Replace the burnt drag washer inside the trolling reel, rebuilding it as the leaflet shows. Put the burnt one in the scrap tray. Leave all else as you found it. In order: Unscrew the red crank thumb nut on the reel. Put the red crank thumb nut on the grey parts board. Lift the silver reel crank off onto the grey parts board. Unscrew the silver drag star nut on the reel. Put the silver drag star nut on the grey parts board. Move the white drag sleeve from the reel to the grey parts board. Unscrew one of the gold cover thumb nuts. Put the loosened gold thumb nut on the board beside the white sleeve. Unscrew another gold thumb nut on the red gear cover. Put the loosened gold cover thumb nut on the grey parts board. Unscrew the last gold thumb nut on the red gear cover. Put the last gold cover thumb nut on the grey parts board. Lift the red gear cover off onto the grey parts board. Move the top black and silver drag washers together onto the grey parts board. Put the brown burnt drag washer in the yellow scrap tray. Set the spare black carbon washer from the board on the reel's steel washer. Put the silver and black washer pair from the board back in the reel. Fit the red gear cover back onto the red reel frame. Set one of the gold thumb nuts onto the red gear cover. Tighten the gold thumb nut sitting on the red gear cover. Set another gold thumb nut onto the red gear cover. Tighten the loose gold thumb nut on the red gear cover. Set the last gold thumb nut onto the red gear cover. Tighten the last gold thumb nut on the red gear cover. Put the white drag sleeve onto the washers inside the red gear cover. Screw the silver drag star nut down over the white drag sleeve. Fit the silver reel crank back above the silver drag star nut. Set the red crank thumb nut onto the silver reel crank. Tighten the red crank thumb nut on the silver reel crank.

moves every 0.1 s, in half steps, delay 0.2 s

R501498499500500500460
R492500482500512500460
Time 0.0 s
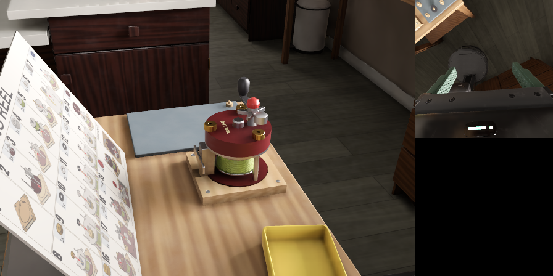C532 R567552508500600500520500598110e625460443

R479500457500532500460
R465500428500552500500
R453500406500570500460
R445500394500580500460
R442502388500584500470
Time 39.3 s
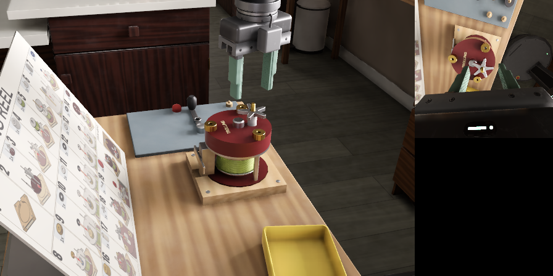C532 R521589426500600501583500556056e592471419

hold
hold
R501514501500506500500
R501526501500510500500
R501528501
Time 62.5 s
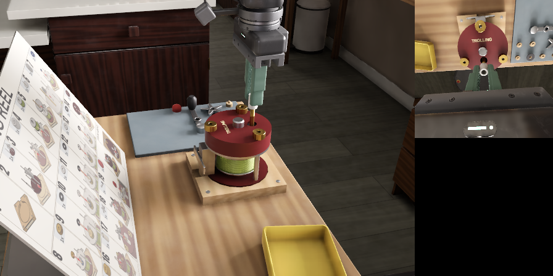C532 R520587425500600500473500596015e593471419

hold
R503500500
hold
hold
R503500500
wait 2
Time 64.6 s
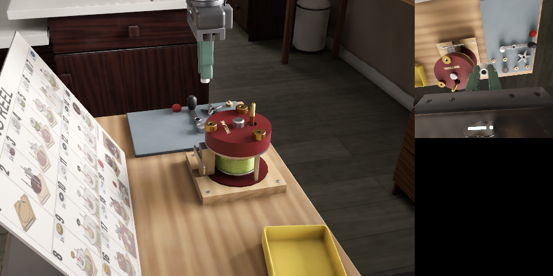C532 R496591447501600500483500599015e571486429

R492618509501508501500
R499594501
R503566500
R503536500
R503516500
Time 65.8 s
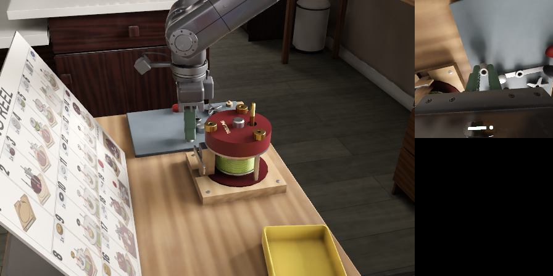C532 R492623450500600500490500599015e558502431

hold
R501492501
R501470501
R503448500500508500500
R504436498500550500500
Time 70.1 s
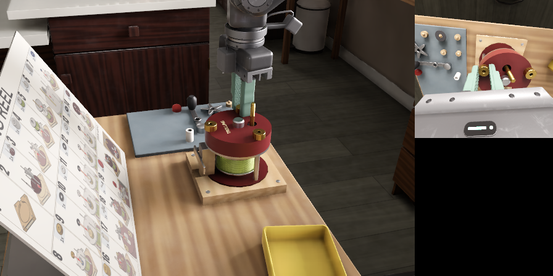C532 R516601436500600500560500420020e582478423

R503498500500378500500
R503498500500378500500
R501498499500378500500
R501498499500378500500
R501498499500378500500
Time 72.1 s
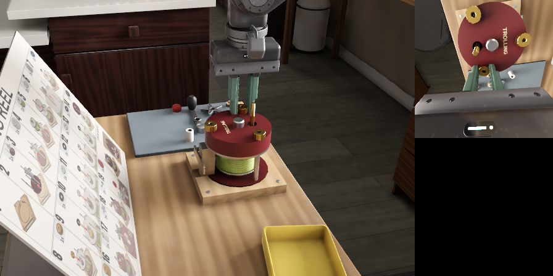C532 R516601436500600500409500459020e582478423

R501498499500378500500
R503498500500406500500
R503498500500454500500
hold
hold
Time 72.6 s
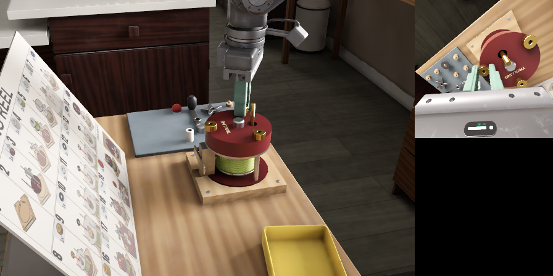C532 R516601436500600500482500402020e582478423

R501498499500500500510
R501498499500500500506
hold
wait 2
R501498501
R501498501500508500500
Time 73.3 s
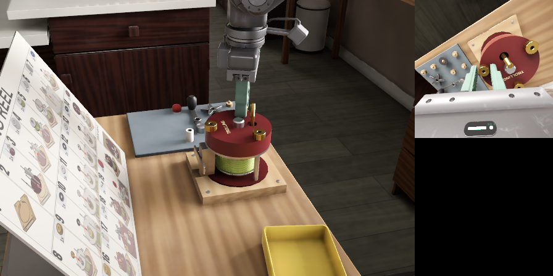C532 R516601436500600500484500401026e582478423

R501498501500550500500
R501498501500594500500
R501498501500616500500
R503498500500622500500
R503500500500622500500
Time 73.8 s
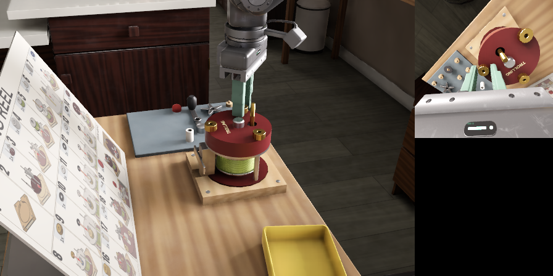C532 R516601436500600500442500419026e582478423

R503500500500622500500
R501498501500622500500
R501498501500622500500
R503498500500622500500
R503500500500622500500
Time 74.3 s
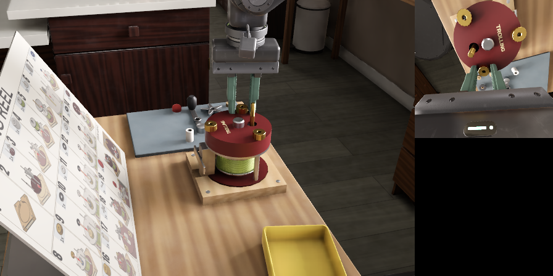C532 R516601436500600500402500518026e582477423

R501498499500620500500
R501498501500620500500
R501498501500622500500
R501500501500622500500
R503500500500622500500
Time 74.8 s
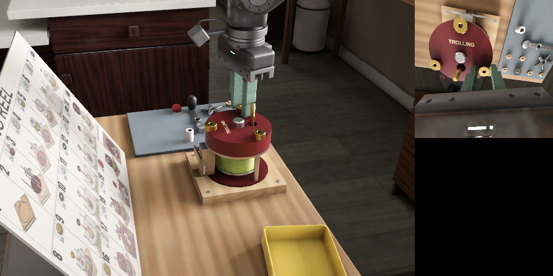C532 R516601436500600500473500596026e582478423

R503498500500622500500
R503498500499622501500
R500498500499622501500
R501498501500620500500
R501500501500620500500
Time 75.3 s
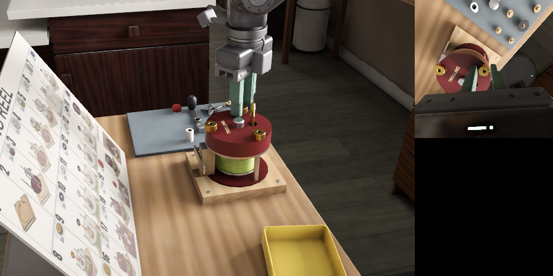C532 R516601436500600500576500566026e582478423

R503500500500622500500
R503498500500622500500
R503498500500622500500
R500498500500622500500
R501498501500622500500
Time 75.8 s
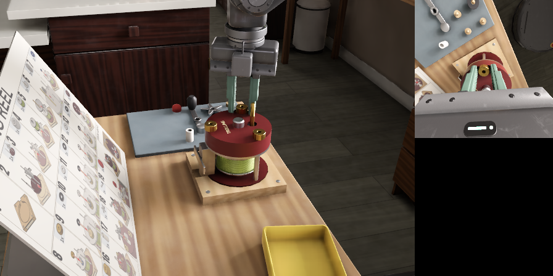C532 R516601436500600500596500471026e582478423

R503498500501614501500
R503498500501572501500
hold
hold
hold
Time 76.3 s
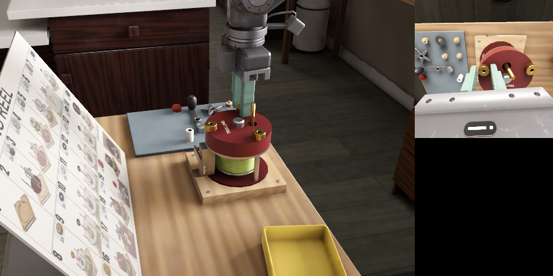C532 R516601436500600500529500404026e582478423

R501500501500500500474
hold
R503498500
hold
hold
hold
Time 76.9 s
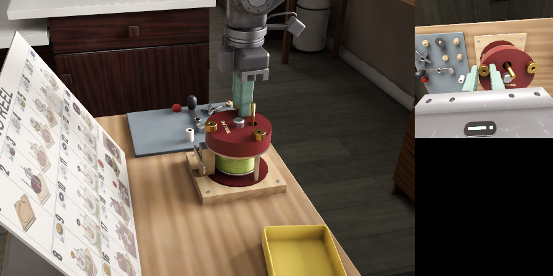C532 R516601436500600500528500404019e582478423

R503498500500474500500
R503498500500426500500
R501498501500390500500
R501498501500380500500
R501498501500378500500
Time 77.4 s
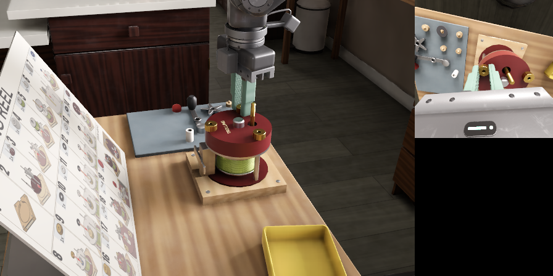C532 R516601436500600500568500427018e582478423

R500498500500378500500
R500498500500378500500
R501498501500378500500
R503498500500378500500
R503498500500380500500
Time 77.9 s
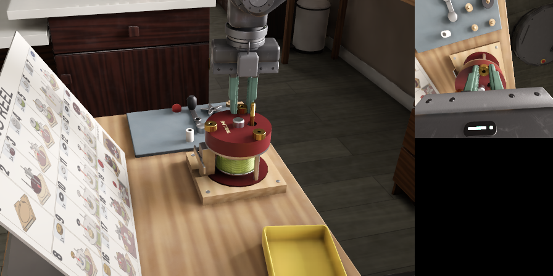C532 R516601436500600500598500519018e582478423

R503498500500380500500
R503498500500378500500
R501498499500378500500
R501498499500378500500
R501498499500378500500
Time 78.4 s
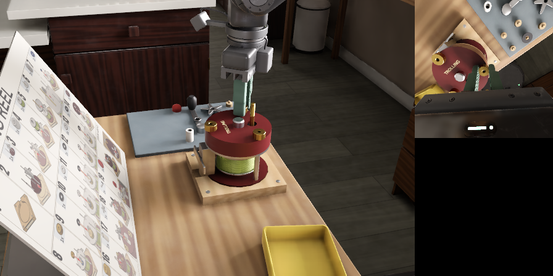C532 R516601436500600500515500599018e582477423

R501498499500378500500
R501498499500378500500
R501498499500378500500
R501498499500378500500
R501498499500378500500
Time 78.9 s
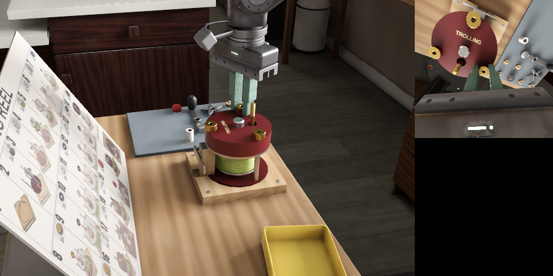C532 R516601436500600500424500565018e582478424

R501498499500378500500
R501498499500378500500
R501498499500378500500
R501498499500380500500
R501498499500380500500
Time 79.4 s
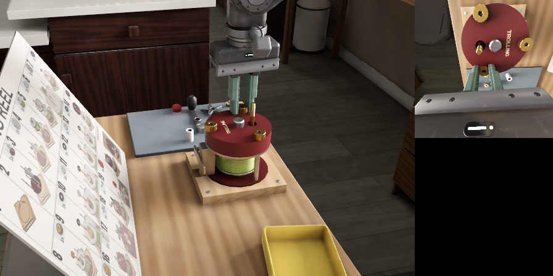C532 R516601436500600500414500449018e582478423

R501498499500378500500
R503498500500404500500
R503498500500452500500
hold
hold
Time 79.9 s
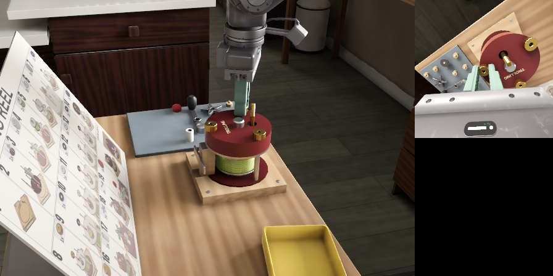C532 R516601436500600500484500401018e582478423

R503498500500500500510
R503498500500500500508
hold
hold
R501498499500508500500
R500498500500550500500
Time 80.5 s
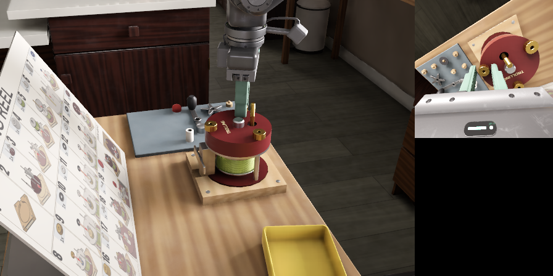C532 R516601436501600500484500401027e582478423

R501498501500596500500
R501498501500618500500
R503498500501620501500
R503500500501622501500
R503500500500622500500
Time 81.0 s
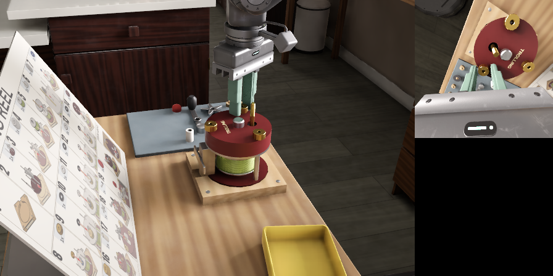C532 R516600436500600500418500443026e582478423

R501498501500622500500
R501498501500622500500
R503498500500622500500
R503500500500622500500
R501498501500620500500
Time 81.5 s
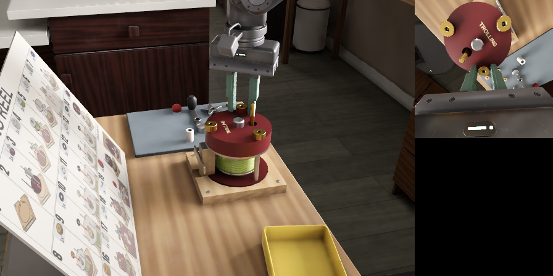C532 R516600436500600500413500550026e582478423

R501498501500620500500
R503498500500622500500
R501500499500622500500
R500500500500622500500
R501498501500622500500
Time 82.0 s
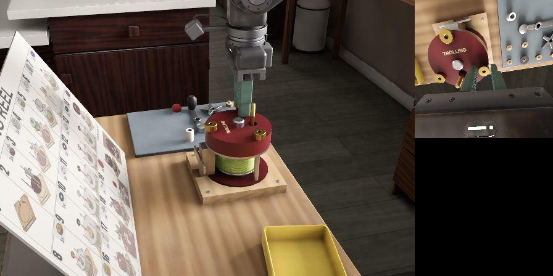C532 R516600436500600500496500600026e582478423

R503498500500622500500
R503498500500622500500
R503498500500620500500
R501498501501620501500
R501498501501622501500
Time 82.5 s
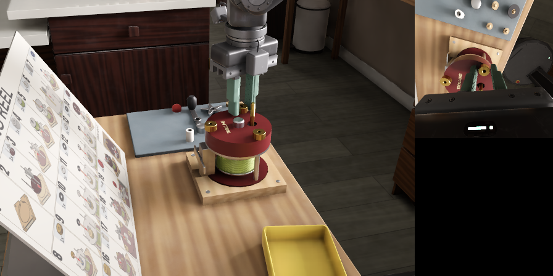C532 R516600436500600500593500537026e582478423

R503500500500622500500
R503500500500622500500
R501498501500622500500
R500498500499622501500
R501498501499614501500
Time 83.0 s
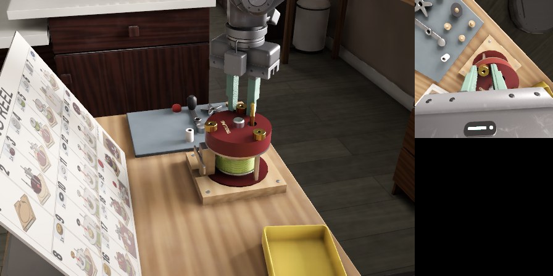C532 R516600436500600500574500432026e582478423

R503498500500572500500
hold
hold
hold
R501500501500500500474
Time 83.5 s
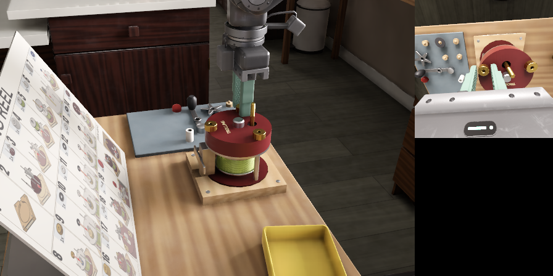C532 R516600436500600500528500404026e582478423

hold
hold
R503498500
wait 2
R503498500500474500500
R503498500500426500500
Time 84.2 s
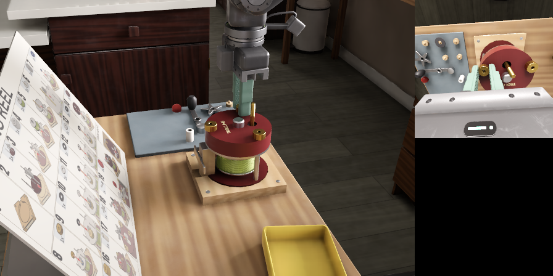C532 R516601436500600500528500404019e582478423

R503498500500390500500
R503498500500380500500
R503498500500378500500
R503498500500378500500
R501498501500378500500
